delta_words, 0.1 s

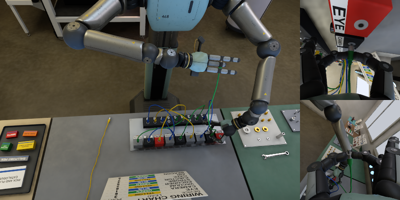R 325 525 545, 98 17 9, 18 -63 -75, 6, tips 0 -14 128, 23 88 141, 0 9 130, -23 78 145. L 402 973 427, -65 76 -9, 19 5 -98, 7, tips 0 15 129, 23 -77 145, 0 -10 130, -23 -78 145. Base. Camera 1049, 4 83 56, 100 -5 0

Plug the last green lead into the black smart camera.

R right 0 close 6t500515490i500502499m500475481r500500500 L right 1 down 10 away 2 tipaway 0 close 7t500483487i500500500m500525483r500500500 B500500500
